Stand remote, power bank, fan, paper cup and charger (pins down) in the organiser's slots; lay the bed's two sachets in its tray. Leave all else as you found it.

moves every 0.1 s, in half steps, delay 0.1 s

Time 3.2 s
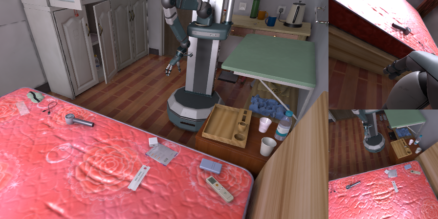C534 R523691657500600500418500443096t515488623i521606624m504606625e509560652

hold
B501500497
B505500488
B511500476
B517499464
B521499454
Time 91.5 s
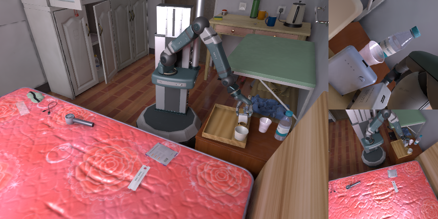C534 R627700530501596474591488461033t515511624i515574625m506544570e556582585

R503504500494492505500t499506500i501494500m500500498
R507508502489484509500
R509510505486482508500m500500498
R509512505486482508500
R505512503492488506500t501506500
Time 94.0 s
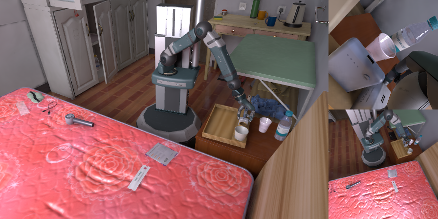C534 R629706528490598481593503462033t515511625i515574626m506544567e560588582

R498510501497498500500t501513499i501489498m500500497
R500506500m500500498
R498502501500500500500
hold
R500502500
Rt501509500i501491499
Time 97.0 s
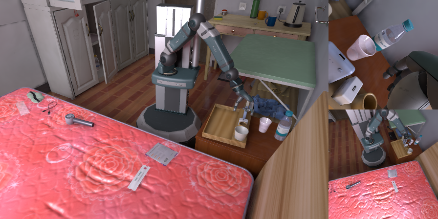C534 R622690525490598480591501459066t515495625i518600626m505553608e550578587

Rm500536508
Rm500519499
Rm500510500
hold
R488500489500502500500
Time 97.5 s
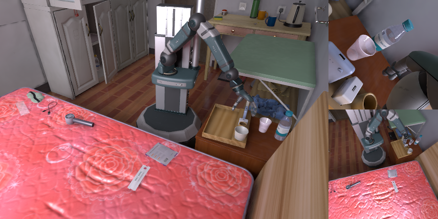C534 R622690525490598480591501459096t516488623i521602625m504606625e550578587

R471502467497506500500t500502501i500502500m500498500
R453504448496510501500t500501500i500503499m500499500
R438506435496512501500m500499500
R427504428496514501500
R420504428494514502500
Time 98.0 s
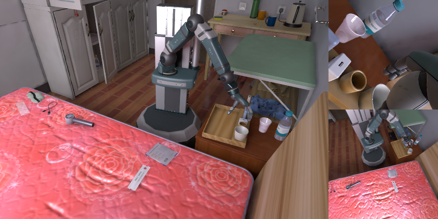C534 R610691513488597479587500451096t516488623i521604625m504605625e547578583

R417506431494514502500
R414506433494516502500t500501501i500499501m500499500
R410504436494516502500i500500501
R409504440494516502500
R407506444494514502500
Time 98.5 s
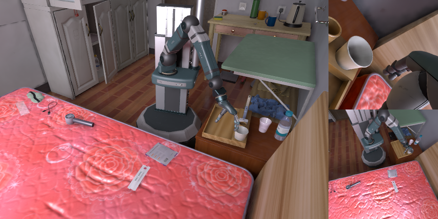C534 R588692495483596476580499439096t516490624i521604625m504605625e539579576

R404506446495514504500m500499500
R402506450495514504500i500500501
R400506455494514502500t499501500i500499501
R396506460495516504500
R396506463495514504500
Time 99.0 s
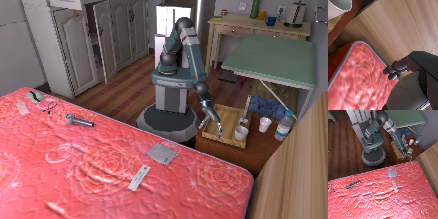C534 R562694481477594474570498429096t515490624i521604625m504604625e531580570

R395506468494514505500
R395504471495514504500i500499500m500499500
R393504475495516504500
R391506479495516504500m500499500
R392506484497514505500
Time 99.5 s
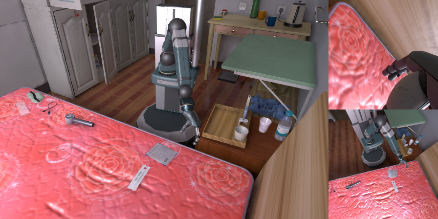C534 R534695473470592474559497419096t515491624i521602625m504603625e521580566

R392506489497514505500t500501500m500499500
R390504493497514505500
R389506496497516505500i500499501m500499500
R390506500497516505500
R391506505497514505500t500501501m500499500
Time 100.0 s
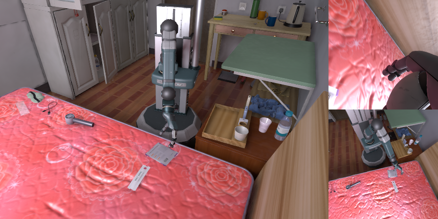C534 R504697471462589476547496412095t515492624i521602625m504602625e510581564

R392504509498514507500
R392504512498514507500m500499500
R391504518497516505500
R392506522498516507500m500499500
R395506525498516507500t500502500i500499500
